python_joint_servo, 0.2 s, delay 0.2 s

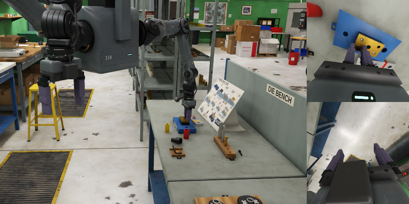R joints 2 127 -6 115 -70 32 118, 353 -497 480, 0 0 -100, 0 -100 0, 94. L joints 39 100 -113 100 -17 -2 143, 90 612 77, 0 0 -100, -83 55 0, 22. Torso joints 628. Base. Camera 1008 -969 730, -58 76 -29, 79 61 3
right.servo_j([0.041, 2.214, -0.103, 2.014, -1.218, 0.551, 2.067])
right.gripper.move(0.094)
left.servo_j([0.680, 1.743, -1.967, 1.739, -0.291, -0.030, 2.495])
left.gripper.move(0.022)
torso.move(0.628)
base.move(0.000, 0.000, 0.000)

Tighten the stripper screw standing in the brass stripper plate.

left.gripper.move(0.000)
